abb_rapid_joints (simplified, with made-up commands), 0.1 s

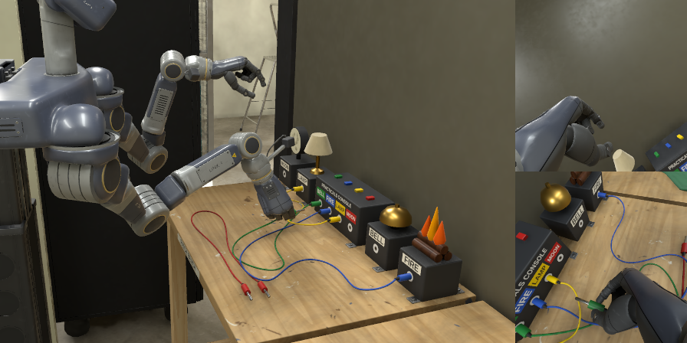R joints -64 57 40 63 -50 -84 118, 561 149 81, 42 55 -72, 23 -83 -51, 3, tips 16 34 124, 16 59 125, 6 44 64, -10 42 57, -21 41 52. L joints 60 59 -28 123 44 -79 16, 502 320 387, 72 0 -70, -70 1 -72, 14, tips 15 -26 125, 15 -68 126, 6 -43 74, -10 -40 66, -21 -39 60. Torso joints 576. Base. Camera 186 -1174 676, 20 92 -33, 98 -21 2
T_ROB_R: MoveAbsJ [-63.5,57.1,40.3,62.6,-50.1,-84.1,118.1], v10, fine, tool0;
T_ROB_R: g_MoveTo 2.8;
T_ROB_R: Set_thumb [15.6,33.7,124.2];
T_ROB_R: Set_index [15.7,58.9,125.3];
T_ROB_R: Set_middle [6.3,44.2,64.0];
T_ROB_R: Set_ring [-10.2,42.3,57.4];
T_ROB_R: Set_little [-21.5,41.3,51.8];
T_ROB_L: MoveAbsJ [59.9,58.8,-28.2,123.2,44.4,-79.2,15.7], v10, fine, tool0;
T_ROB_L: g_MoveTo 14.4;
T_ROB_L: Set_thumb [15.2,-26.0,124.9];
T_ROB_L: Set_index [15.0,-67.8,125.6];
T_ROB_L: Set_middle [6.5,-43.0,74.3];
T_ROB_L: Set_ring [-9.8,-40.2,65.9];
T_ROB_L: Set_little [-21.4,-39.0,59.5];
Set_torso [576.1];
Set_base [0.0,0.0,0.0];

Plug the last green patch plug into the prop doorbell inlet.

T_ROB_R: MoveAbsJ [-60.0,58.5,42.2,62.4,-50.7,-86.3,121.6], v300, fine, tool0;
T_ROB_R: g_MoveTo 0.0;
T_ROB_R: Set_thumb [15.9,40.6,122.2];
T_ROB_R: Set_index [17.0,52.6,123.5];
T_ROB_R: Set_middle [6.3,44.2,64.3];
T_ROB_R: Set_ring [-10.5,41.7,57.3];
T_ROB_R: Set_little [-21.0,41.0,51.8];
T_ROB_L: g_MoveTo 14.5;
T_ROB_L: Set_thumb [15.3,-26.1,124.9];
T_ROB_L: Set_index [14.9,-67.9,124.8];
T_ROB_L: Set_middle [6.4,-43.2,74.5];
T_ROB_L: Set_little [-21.0,-39.1,58.9];
Set_base [0.1,0.0,0.0];
